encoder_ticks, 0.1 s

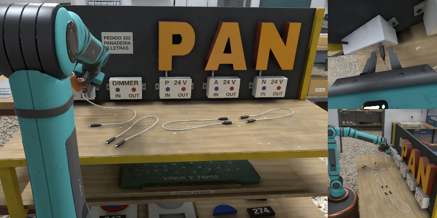R joints 19 -6 113 31 43 170, 692 -130 84, 61 16 -78, -29 -87 -41, 32. Camera -458 -14 440, 86 -36 -37, -38 -92 1
2259,1979,3333,2396,2540,3979,32

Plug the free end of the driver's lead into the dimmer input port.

2280,1967,3325,2420,2599,3888,32
